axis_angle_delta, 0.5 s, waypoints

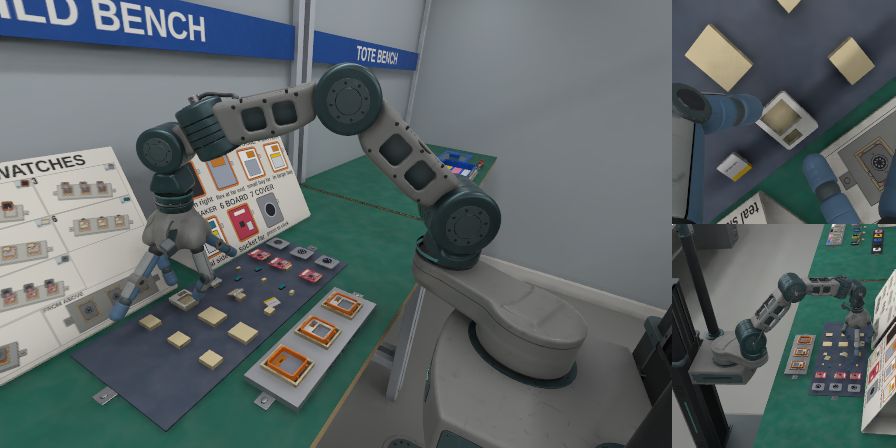R 632 150 846, 0 0 -100, 100 -4 0, 51, tips 0 -35 158, 124 0 138, 0 35 158, -124 0 139. Base. Camera 161 519 1253, 38 -82 -42, -88 -46 9

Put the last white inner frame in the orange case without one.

position: 0.0 0.3 -2.2; rotation: 0.06 -0.99 0.16 0.1; gripper: 5.1; thumb: 0.0 0.0 0.0; index: 0.0 0.0 0.0; middle: 0.0 0.0 0.0; ring: 0.0 0.0 0.0
